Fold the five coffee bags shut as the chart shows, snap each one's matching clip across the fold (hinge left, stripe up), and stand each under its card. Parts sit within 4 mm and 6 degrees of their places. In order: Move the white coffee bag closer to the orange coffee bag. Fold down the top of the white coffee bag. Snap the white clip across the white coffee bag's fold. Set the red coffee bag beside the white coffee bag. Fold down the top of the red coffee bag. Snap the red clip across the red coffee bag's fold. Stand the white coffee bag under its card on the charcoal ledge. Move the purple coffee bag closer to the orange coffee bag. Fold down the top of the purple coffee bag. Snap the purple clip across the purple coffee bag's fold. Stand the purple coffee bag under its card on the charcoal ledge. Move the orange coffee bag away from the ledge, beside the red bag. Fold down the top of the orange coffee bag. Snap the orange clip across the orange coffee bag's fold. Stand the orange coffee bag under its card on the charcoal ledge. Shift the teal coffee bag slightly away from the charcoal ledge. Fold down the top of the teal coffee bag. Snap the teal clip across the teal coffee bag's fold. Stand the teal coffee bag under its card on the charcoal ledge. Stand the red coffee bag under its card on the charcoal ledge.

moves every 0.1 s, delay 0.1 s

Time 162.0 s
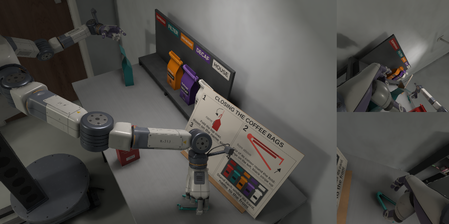C545 R529709349500600500499500400062t515508624i524585626m506585625r490540566l479539560e447646372 L429671567526492404403500474068t515510623i515398625m506457574r490460566l478461559e327691561

Lt500486500i500508499
Lt500486500i500509499
Lt500486500i500513500
Lt500489500i500513500
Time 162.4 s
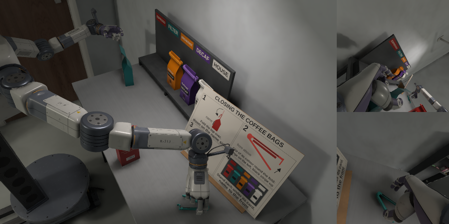C545 R529709349500600500499500400062t515508624i524585626m506585625r490540566l479539560e447646372 L429671567526492404403500474041t515490624i515412625m506457574r490460566l478461559e327691561

Lt500497500i500511500
Lt500499500i500505500
Lt500499500i500503500
Lt500502500i499500500
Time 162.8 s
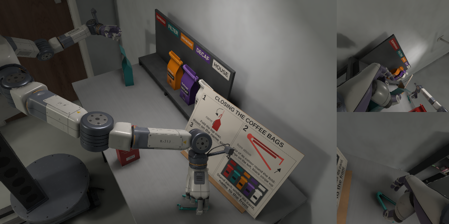C545 R529709349500600500499500400062t515508624i524585626m506585625r490540566l479539560e447646372 L429671567526492404403500474025t515481624i515426625m506457574r490460566l478461559e327691561

Lt500496499i500506499m500500499r500500499
Lt500498500i500501500m500499500r500499500
Lt501495500i501504500
Lt500500501i500498501m500500501r500500501
hold
